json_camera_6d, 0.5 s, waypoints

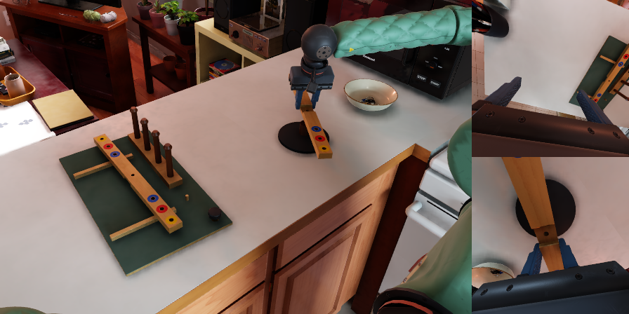R 198 -151 1226, -4 64 77, -100 4 -8, 33. L -528 -51 708, -2 78 62, 73 -41 55, 110. Camera 1655, 2 -78 -62
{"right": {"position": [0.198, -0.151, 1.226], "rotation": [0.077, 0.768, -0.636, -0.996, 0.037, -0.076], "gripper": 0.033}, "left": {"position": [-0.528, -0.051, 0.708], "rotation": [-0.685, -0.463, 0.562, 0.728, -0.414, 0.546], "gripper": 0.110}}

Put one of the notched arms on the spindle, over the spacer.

{"right": {"position": [0.198, -0.129, 1.242], "rotation": [0.077, 0.767, -0.637, -0.996, 0.036, -0.077], "gripper": 0.023}, "left": {"position": [-0.527, -0.051, 0.707], "rotation": [-0.686, -0.464, 0.561, 0.728, -0.414, 0.547], "gripper": 0.110}}
